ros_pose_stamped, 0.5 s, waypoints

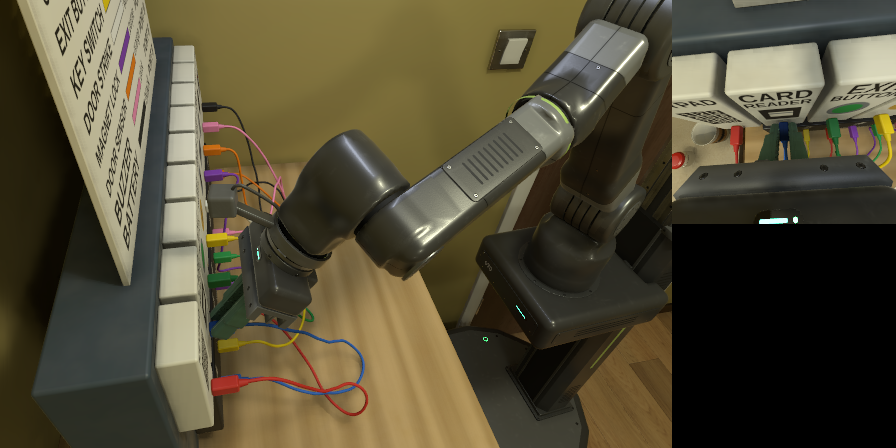R 747 161 199, 58 -4 -81, -7 -100 0, 13. Camera 746 486 643, -26 -69 -68, -96 29 7
pose: {position: {x: 0.7467, y: 0.1610, z: 0.1987}, orientation: {x: 0.951, y: -0.035, z: 0.307, w: 0.010}}
gripper: {position: 0.0126}

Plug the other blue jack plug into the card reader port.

pose: {position: {x: 0.7463, y: 0.1607, z: 0.1986}, orientation: {x: 0.951, y: -0.035, z: 0.307, w: 0.011}}
gripper: {position: 0.0276}
